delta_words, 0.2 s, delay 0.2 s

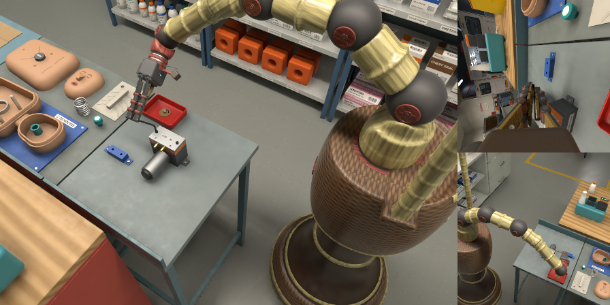R -304 884 783, -37 50 -78, 20 87 46, 4. Base. Camera 1017, 0 81 58, 100 1 0

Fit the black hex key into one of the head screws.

R left 1 down 2 near 1 ccw 2 close 4 B500500500
